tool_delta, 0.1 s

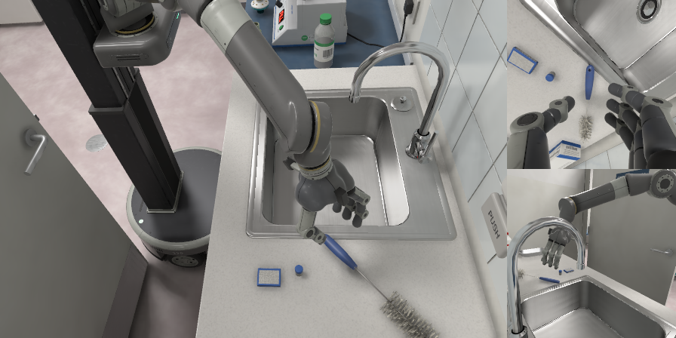R 102 739 400, 23 96 -13, 78 -10 61, 56, tips 0 -42 176, 30 37 178, 0 37 178, -30 37 178. Camera 864, -8 80 60, 100 10 0

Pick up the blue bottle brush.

R489492529499497504494t500502500i500501500m500501500r500501500
